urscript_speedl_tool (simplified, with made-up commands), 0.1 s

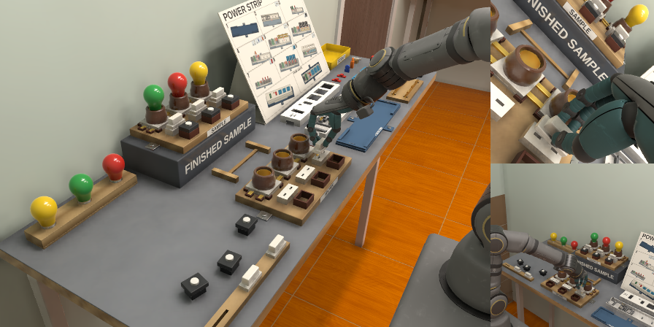R 166 509 875, -5 100 0, -85 -5 53, 7, tips 14 29 104, 21 49 105, 5 48 105. Base. Camera 578, 0 54 84, 100 0 0

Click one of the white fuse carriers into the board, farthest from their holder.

speedl(in_tool([-0.007, 0.001, -0.008, 0.03, -0.11, -0.35]), a=5)
rq_move(255)
set_thumb([0.000, 0.000, 0.000])
set_index([0.000, 0.000, 0.000])
set_middle([0.000, 0.000, 0.000])
set_base([0.000, 0.000, 0.00])
